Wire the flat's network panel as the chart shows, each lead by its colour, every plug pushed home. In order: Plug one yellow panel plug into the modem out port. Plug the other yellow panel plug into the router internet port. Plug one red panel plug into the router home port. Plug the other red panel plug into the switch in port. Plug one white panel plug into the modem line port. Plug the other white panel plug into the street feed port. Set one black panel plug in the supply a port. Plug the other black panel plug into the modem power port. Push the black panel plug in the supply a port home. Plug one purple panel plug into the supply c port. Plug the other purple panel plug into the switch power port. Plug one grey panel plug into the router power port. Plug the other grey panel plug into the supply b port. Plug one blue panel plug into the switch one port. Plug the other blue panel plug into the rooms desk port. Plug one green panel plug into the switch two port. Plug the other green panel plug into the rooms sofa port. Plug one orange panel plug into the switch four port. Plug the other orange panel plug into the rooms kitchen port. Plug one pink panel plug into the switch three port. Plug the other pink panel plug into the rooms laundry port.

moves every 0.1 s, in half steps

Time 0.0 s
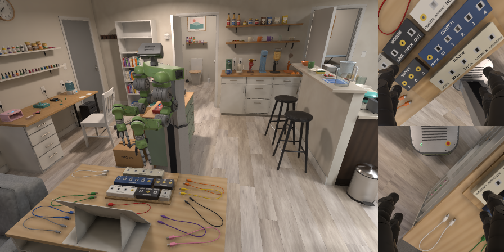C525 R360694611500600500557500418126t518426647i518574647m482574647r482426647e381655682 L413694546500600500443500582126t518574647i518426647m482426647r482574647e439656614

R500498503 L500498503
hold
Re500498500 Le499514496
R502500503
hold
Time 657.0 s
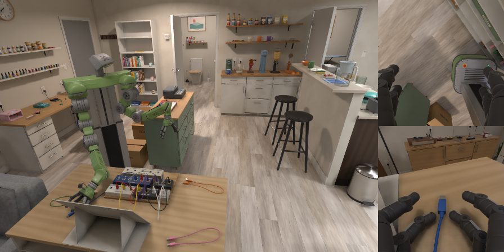C525 R314741483452540422415500552066t518459647i518541647m482520649r482484646e307685592 L445708657500600500420500440126t518574647i518426647m482426647r482574647e377673680

Rm500483497
Rm500483493
Rm500494495
Rm500507497
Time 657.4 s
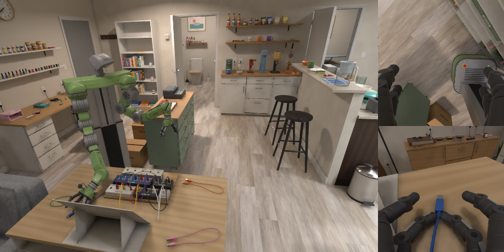C525 R313742482452541422415500552066t518459647i518541647m482506646r482485646e307685591 L445708657500600500420500440126t518574647i518426647m482426647r482574647e377673680

Rm500512498
R497498502m500515500
R492496503m500507502r500499500
Rm500500502r500499499
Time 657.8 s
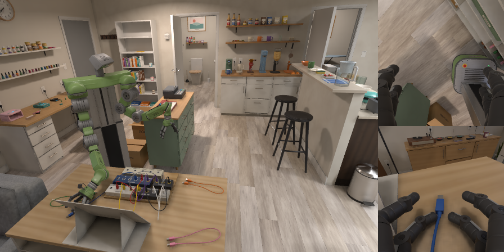C525 R313742483452541422415500552066t518459647i518541647m482520645r482485646e306685592 L445708657500600500420500440126t518574647i518426647m482426647r482574647e377673680

Rm500496502r500499499
Rr500499500
Rr500499501
R499498498
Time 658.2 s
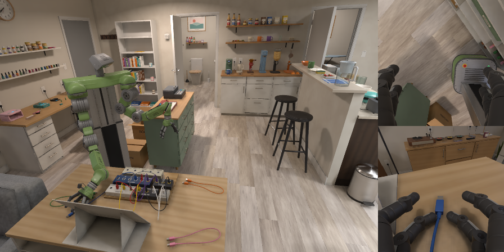C525 R313741483452541422415500552066t518459647i518541647m482516647r482484645e306685592 L445708657500600500420500440126t518574647i518426647m482426647r482574647e377673680

R500498497r500500501
R504498495r500500501
R504498495
hold
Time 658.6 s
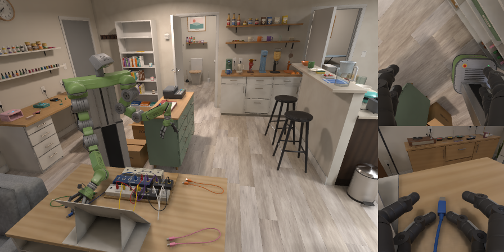C525 R313741481452541422415500552066t518459647i518541647m482516647r482484646e307685591 L445708657500600500420500440126t518574647i518426647m482426647r482574647e377673680

Rm500501500
hold
Rm500494500r500507500
Rm500488497r500512498
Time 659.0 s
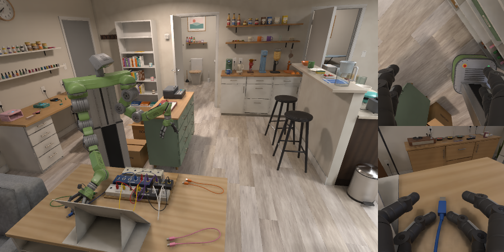C525 R313741481452541422415500552066t518459647i518541647m482515647r482485647e307685591 L445708657500600500420500440126t518574647i518426647m482426647r482574647e377673680

hold
hold
Rm500490496r500510496
Rm500485494r500514494
